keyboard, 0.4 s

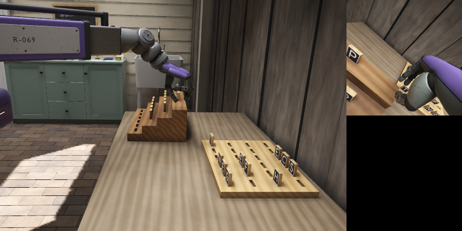R 32 222 950, 12 99 2, 99 -12 10, 21, tips 15 29 122, 24 65 123, 6 66 123, -9 31 78, -18 32 70. Base. Camera 382, 1 29 96, 100 -3 0

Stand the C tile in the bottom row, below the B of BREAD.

> d80 f12 s56 e1 j1
